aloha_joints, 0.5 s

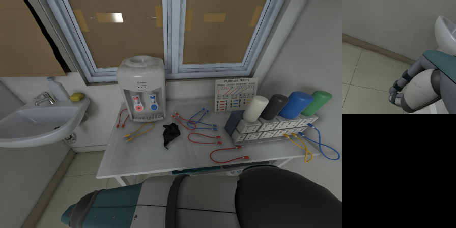R joints -94 9 121 14 14, 1 495 842, -14 -1 -99, 12 99 -3, 0, tips 13 38 123, 19 48 125, 6 44 68. Torso joints 437. Base. Camera 22 190 1397, 73 15 -66, 20 -98 0
[-1.643, 0.156, 2.118, 0.239, 0.244, 0.00, 0.013, 0.038, 0.123, 0.019, 0.048, 0.125, 0.006, 0.044, 0.068, 0.437, 0.000, 0.000, 0.000]

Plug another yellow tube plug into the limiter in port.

[-1.409, 0.198, 2.085, 0.224, 0.194, 0.08, 0.013, 0.031, 0.123, 0.018, 0.063, 0.127, 0.006, 0.044, 0.074, 0.437, 0.000, 0.000, 0.000]
